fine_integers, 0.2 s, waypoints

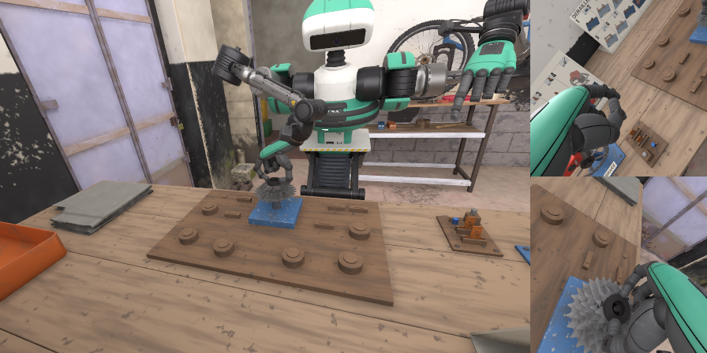R 482 -137 116, 0 0 -100, -22 -98 0, 20, tips 17 23 107, 17 70 108, 6 45 63, -10 43 56, -22 42 51. L 395 300 281, 0 -1 -100, -91 42 0, 0, tips 33 -78 94, 29 -110 122, 6 -40 64, -10 -38 59, -22 -37 54. Base. Camera 1054 43 421, -85 -31 -43, -29 95 -10
48174,-13668,11627,-31210,3500,-24,1963,1716,2322,10660,1738,7042,10766,641,4528,6300,-1039,4313,5590,-2229,4151,5082,39504,30003,28109,16833,-26447,94,0,3262,-7823,9430,2858,-10965,12168,565,-4031,6426,-994,-3786,5860,-2192,-3703,5435,0,0,0

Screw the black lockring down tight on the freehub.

48244,-13697,11574,-31214,3448,-44,484,2014,3169,10412,1789,6288,10515,639,4530,6291,-1070,4253,5652,-2157,4150,5163,39508,29984,28115,16833,-26443,89,0,3261,-7817,9427,2876,-11033,12118,569,-3969,6442,-1005,-3739,5919,-2168,-3706,5434,-5,10,1
